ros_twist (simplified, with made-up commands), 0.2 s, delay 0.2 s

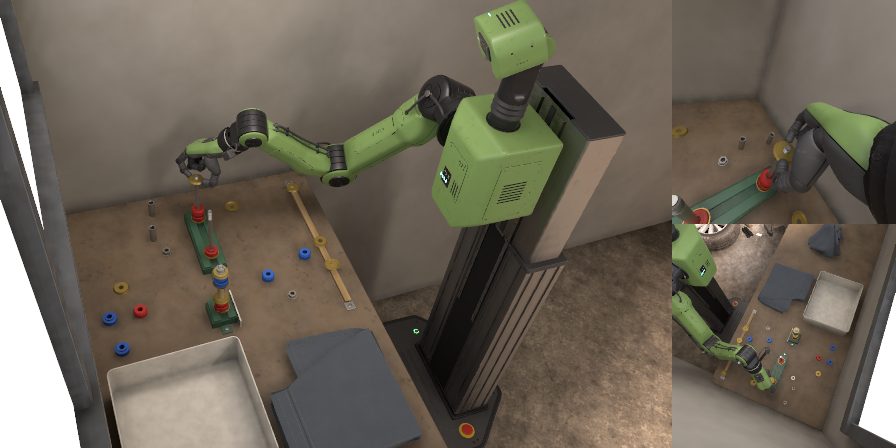R 600 -324 962, 20 11 -97, 67 -74 6, 16, tips 16 25 106, 18 68 108, 6 45 65, -10 42 58. Base. Camera 811 847 2109, -31 -61 -73, -93 34 11

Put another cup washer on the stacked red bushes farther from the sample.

twist: {linear: {x: 0.003, y: 0.001, z: -0.084}, angular: {x: 0.30, y: -0.34, z: -0.30}}
gripper: {position: 0.001}
thumb: {thumb_x: 0.000, thumb_y: 0.000, thumb_z: 0.000}
index: {index_x: 0.000, index_y: 0.000, index_z: 0.000}
middle: {middle_x: 0.000, middle_y: 0.000, middle_z: 0.000}
ring: {ring_x: 0.000, ring_y: 0.000, ring_z: 0.000}
cmd_vel: {linear: {x: 0.000, y: 0.000}, angular: {z: 0.00}}
